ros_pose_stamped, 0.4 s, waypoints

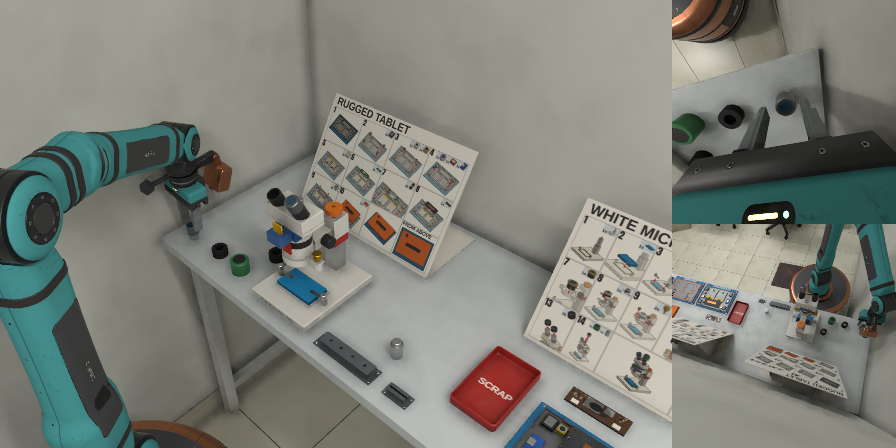R 465 366 58, -1 6 -100, -7 100 6, 44. Base. Camera 28 -745 934, 49 61 -62, 77 -64 -3
pose: {position: {x: 0.4654, y: 0.3659, z: 0.0578}, orientation: {x: 0.037, y: -0.999, z: -0.032, w: 0.002}}
gripper: {position: 0.0437}
base: {forward: 0.0000, left: 0.0000, turn_left: 0.000}

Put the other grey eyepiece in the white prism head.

pose: {position: {x: 0.4661, y: 0.3684, z: 0.0402}, orientation: {x: 0.033, y: -0.999, z: -0.032, w: 0.002}}
gripper: {position: 0.0397}
base: {forward: 0.0001, left: 0.0001, turn_left: 0.000}
